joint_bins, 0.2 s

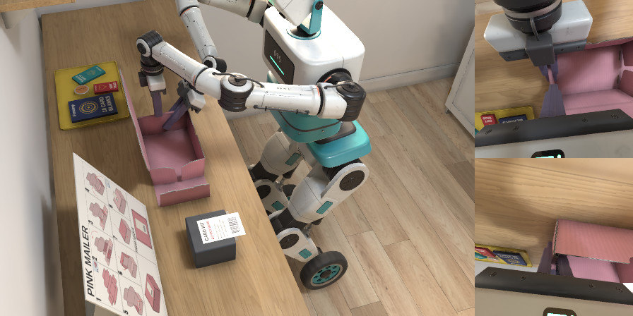R joints 111 26 -120 127 -127 76 -65, 481 -105 33, 65 -6 -76, 9 100 0, 9. L joints 98 -14 -87 47 -85 96 -123, 503 -103 92, 1 0 -100, 8 100 0, 0. Torso joints 267. Base. Camera 748 1175 1199, -26 -65 -72, -93 37 1

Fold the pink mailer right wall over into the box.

128 130 128 129 129 127 127 30 128 129 128 130 128 128 129 0 128 128 128 128
